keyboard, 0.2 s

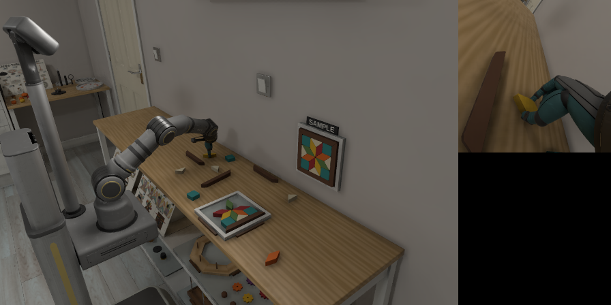R -135 744 1511, 0 100 4, -4 -4 100, 14, tips 13 20 104, 13 56 105, 5 36 60. Base. Camera 764, -2 44 90, 100 5 0

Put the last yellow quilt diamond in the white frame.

> r6 w1 x14 index -1 -1 0 middle 0 0 -2
